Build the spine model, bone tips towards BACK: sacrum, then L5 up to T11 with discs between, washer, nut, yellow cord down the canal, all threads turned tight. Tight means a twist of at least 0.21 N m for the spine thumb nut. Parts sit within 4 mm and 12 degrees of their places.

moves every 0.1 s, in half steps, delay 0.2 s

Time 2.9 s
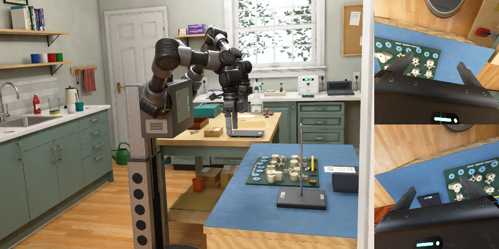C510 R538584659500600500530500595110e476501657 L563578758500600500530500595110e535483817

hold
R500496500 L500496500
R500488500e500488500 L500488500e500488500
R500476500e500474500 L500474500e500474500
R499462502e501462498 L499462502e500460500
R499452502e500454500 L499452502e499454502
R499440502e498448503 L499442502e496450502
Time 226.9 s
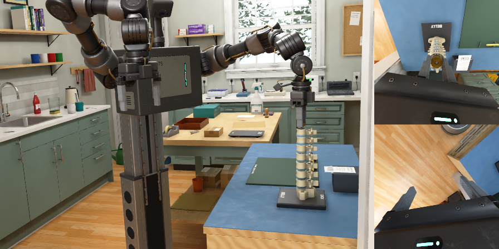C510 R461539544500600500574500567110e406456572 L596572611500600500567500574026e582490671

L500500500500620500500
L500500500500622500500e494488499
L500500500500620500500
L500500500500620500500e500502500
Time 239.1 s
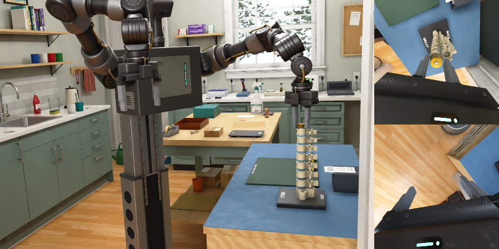C510 R461539544500600500574500567110e406457572 L596573611501600500580500440036e582489671

L500500500499384502500e501502498
L500498500500384500500e500500500
L499500502500392500500
L499500502500428500500e501504498
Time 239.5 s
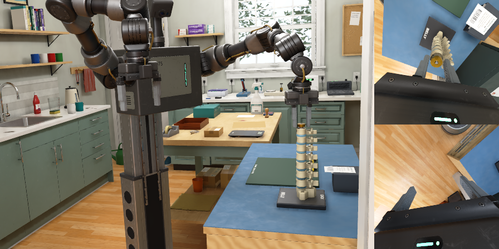C510 R461539544500600500574500567110e406456572 L596572611500600500599500513036e582490671

hold
L502498501500494500500
L500500500500500500464
hold
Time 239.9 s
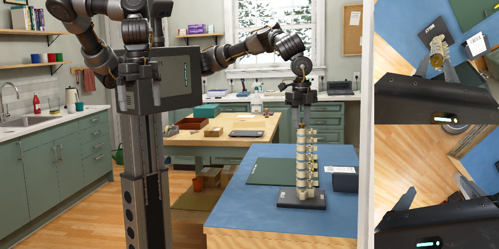C510 R461539544500600500574500567110e406456572 L596573611500600500590500543036e582490671

hold
hold
hold
hold
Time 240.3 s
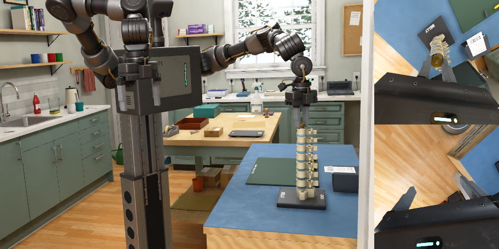C510 R461539544500600500574500567110e406456572 L596573611500600500590500543025e582490670

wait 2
L500500500500542500500
L500500500500586500500
L500500500500612500500
L500500500500616500500
L502500501500616500500
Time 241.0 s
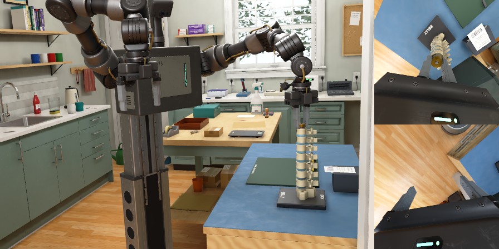C510 R461539544500600500574500567110e406456572 L596573611500600500600500510025e581488670

L502500501500614500500e496490500
L502500501500616500500e500500500
L502500501500616500500
L502500501500616500500e500500500
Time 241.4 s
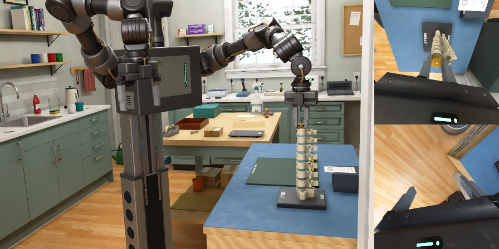C510 R460539544500600500574500567110e406457572 L596573611500600500578500438025e581486671

L502500501500612500500e501504498
L502500501500598500500
L502500501500584500500e500500500
L502500501500574500500
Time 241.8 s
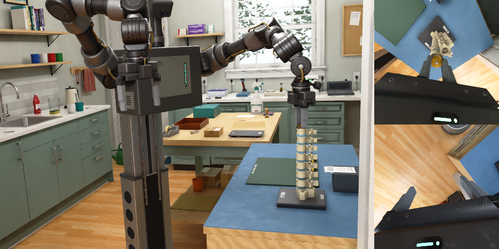C510 R460539544500600500574500567110e406456572 L596573611500600500514500401025e581486671

L502500501500570500500e502502501
L502500501500570500500
L503500499500572500500e498500499
L503500499500572500500e500502500
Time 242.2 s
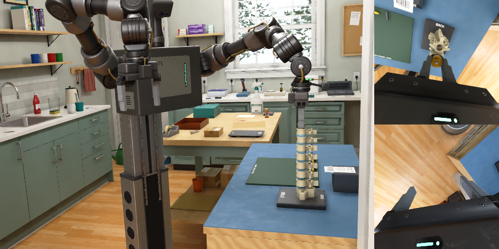C510 R460539544500600500574500567110e406456572 L596573612500600500464500407025e581486671

L501500498500572500500
L501500498500570500500e502504501
L501498498500572500500
L501498498500570500500e501500503
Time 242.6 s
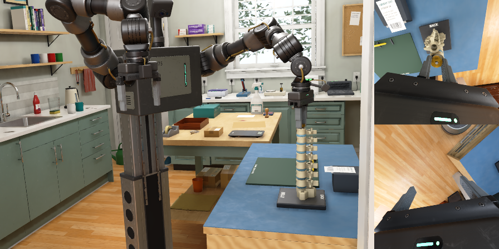C510 R460538544500600500574500567110e406456572 L596573612500600500425500434025e580486670

L501498498500572500500
L501498498500572500500e501500503
L501498498500572500500
L501498498498572499500e503502502
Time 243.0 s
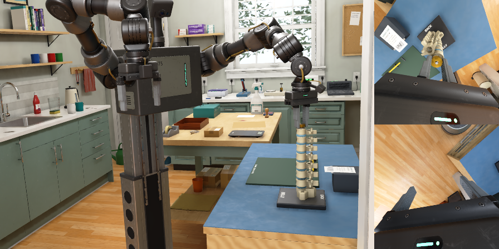C510 R461539544500600500574500567110e406456572 L596573612500600500403500475025e580486670

L500498500498570499500
L500498500500556500500
L500498500500538500500
L500500500500488500500
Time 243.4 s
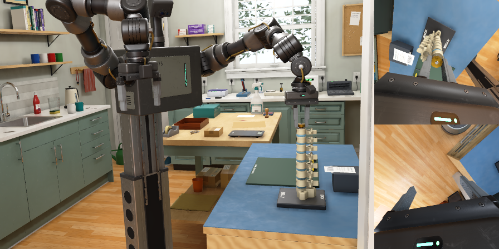C510 R461539544500600500574500567110e406456572 L596573612500600500402500520025e580485671

hold
hold
hold
hold
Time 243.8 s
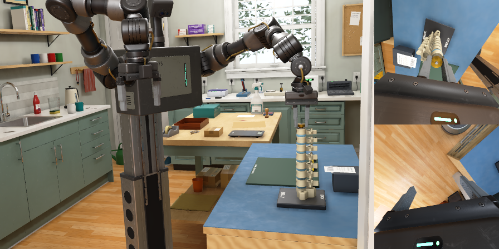C510 R461539544500600500574500567110e406456572 L596573611500600500402500520025e580486670

L500500500500498500512
hold
hold
hold
L499492502
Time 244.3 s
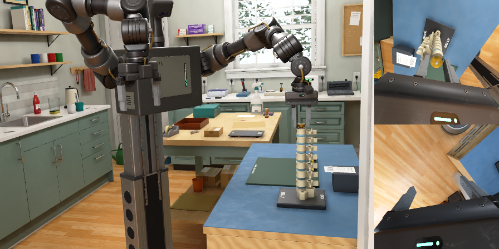C510 R461539544500600500574500567110e406456572 L596573611500600500402500519037e580486670

L499472502
L501446503
L502426508
L506426520500494500500
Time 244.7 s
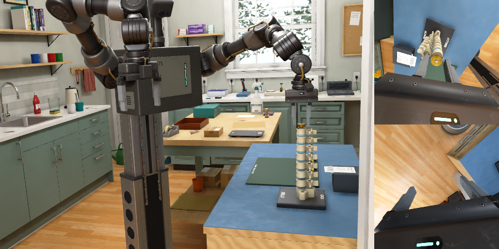C510 R461539544500600500574500567110e406456572 L596570611500600500402500519037e580484671

L513450536503478499500
L521488558506458501500
L532524581509442501500
L540548603509432501485
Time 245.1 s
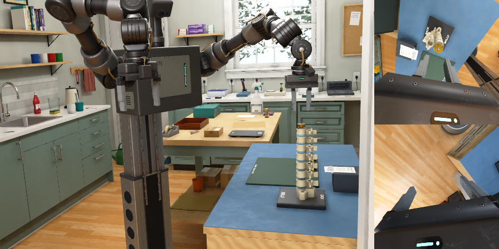C510 R460539544500600500574500567110e406456572 L597558616501600501400501510037e579477675

L542558614511426502500
L542560618510424504500e562528586
L541562620508422505500e556528589
L541560620508422505500
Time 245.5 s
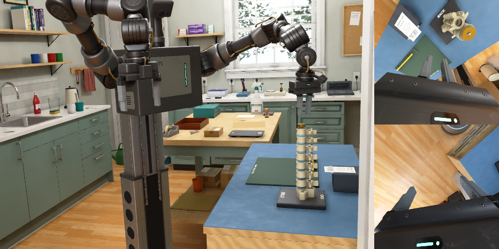C510 R461539544500600500574500567110e406456572 L606568638497600507409500459022e594482691

L540560617507422507500
L541560615506424509500
L541560615506424509500
L541560615505424510500
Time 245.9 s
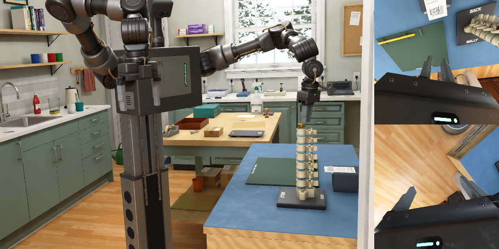C510 R460539544500600500574500567110e405457572 L614580661488599508442500418022e604490711

L540560617507422516500
L540560617503422521500
L540560614502424527500
L540560614499424528500
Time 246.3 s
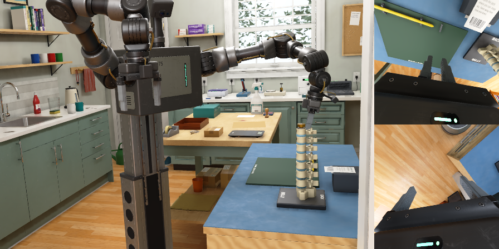C510 R461539544500600500574500567110e405457572 L623592683475597502490500400022e609501730

L542560614495424527500
L542560614490424527500
L542558614486424527500
L541558612482424524500
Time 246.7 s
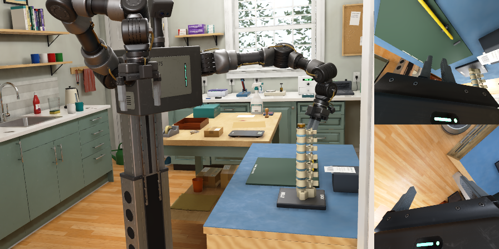C510 R461539544500600500574500567110e405457572 L631604705460590483541500409022e609514747

L542558611480424521500
L545558610478426520500
L543554605479430515500
L538546590479438511500e465564563
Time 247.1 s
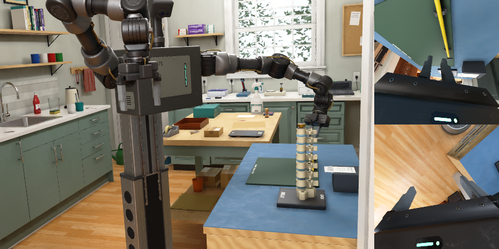C510 R461539544500600500574500567110e405457572 L640615727463579451581501441022e606527760

L527534566484454507500e470548552
L516520543489470503500
L507510519
L504504505
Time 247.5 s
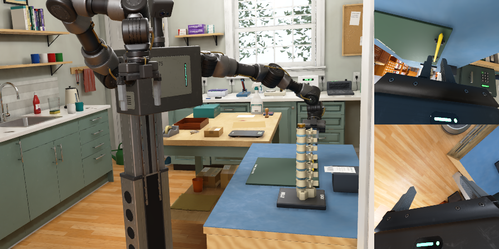C510 R461538544500600500574500567110e405456572 L645622741478571433595502470022e600537770

hold
hold
hold
hold
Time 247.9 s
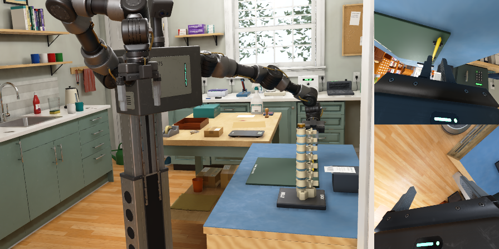C510 R461539544500600500574500567110e406457572 L646623742479571432596501472022e600538770

L497522493
L496544488
L492566486
L496572488
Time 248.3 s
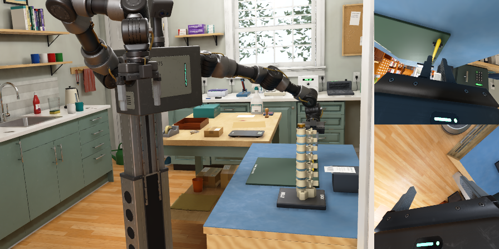C510 R460538544500600500574500567110e406456572 L645627741479571433596501472022e600541768

L497562493
L499542497
L499520502
hold
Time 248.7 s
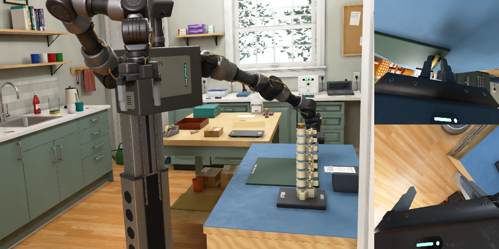C510 R461539544500600500574500567110e406456572 L645638739479571433596501472022e598553760

L500500500
L500498500500500500478
hold
L500500500
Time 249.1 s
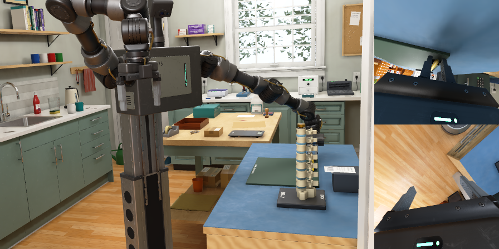C510 R461539544500600500574500567110e406456572 L645639739479571432596501472022e598555760

hold
hold
hold
hold
L501480498
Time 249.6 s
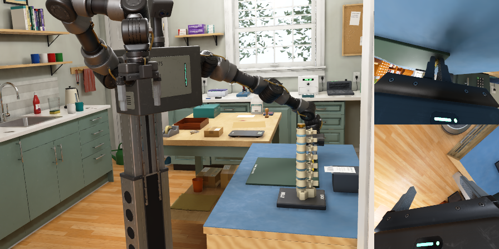C510 R461539544500600500574500567110e406456572 L645639739479571432596501472009e598554760

L501456494501502498500
L503436480507514497500
L502430463515528495500
L503428443522542490500e540418452
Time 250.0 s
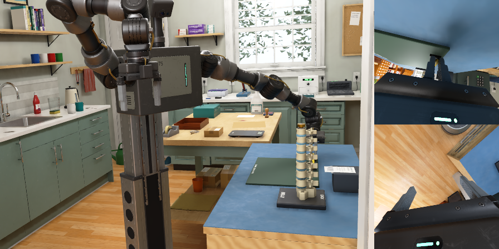C510 R461539544500600500574500567110e406456572 L645633738478572434595500469009e600546764

L505426428527552486500e543422416
L508420415530560481500e541418403
L513414411533566478500
L513410411530568471500
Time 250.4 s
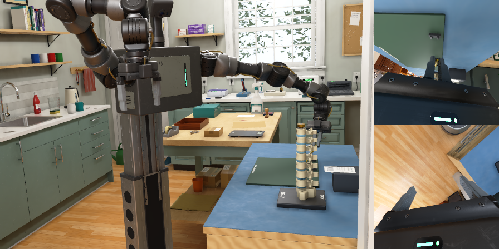C510 R461539544500600500574500567110e406456572 L646618725468584456581500441009e607530752

L514408412527568467500
L514410412522568464500
L515410411519568462500
L511410410514568462500
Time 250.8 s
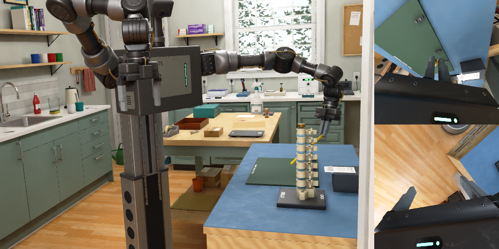C510 R461539544500600500574500567110e406456572 L649601709474596486546500411009e610512738

L507412413510568461500
L502412414504566460500
L498410416499566460500
L492410418494554464500e483434504
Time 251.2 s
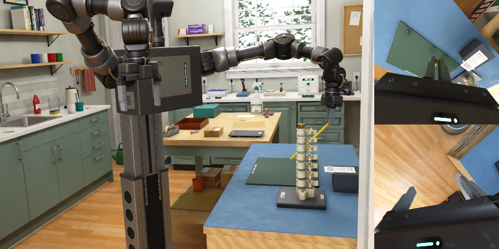C510 R461539544500600500574500567110e406456572 L650584692498600500502500400009e609497732

L487414419493538470500
L479414416494520472500
L474408413493508474500
L466404411493502474500
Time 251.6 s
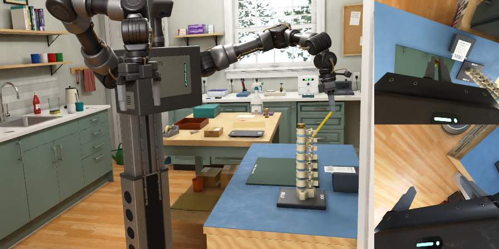C510 R461538544500600500574500567110e406456572 L648567676520598494474500404009e605485732

L459402414493500474500e471436456
L453404417494500475500e463430449
L447404418493500477500e460432447
L445406419493500477500e458438446
